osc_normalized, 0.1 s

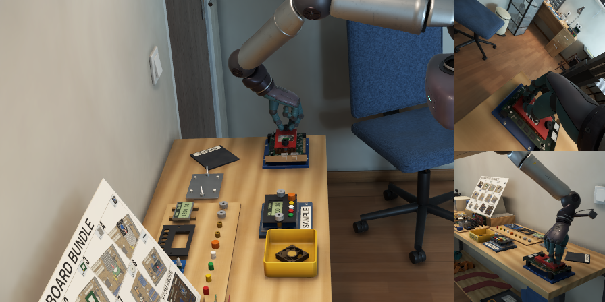R 507 -252 886, 0 0 -100, -95 -32 0, 11, tips 14 33 124, 23 59 125, 7 58 125, -10 43 56, -22 42 51. Base. Camera 335 1633 1756, 16 -88 -44, -99 -14 -8

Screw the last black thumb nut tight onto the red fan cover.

[-0.004, -0.001, -0.001, 0.000, 0.002, -0.114, 0.81, -0.015, -0.042, 0.006, 0.001, 0.023, 0.001, 0.001, 0.020, 0.006, 0.000, 0.000, 0.000, 0.000, 0.000, 0.000, 0.000, 0.000, 0.000]
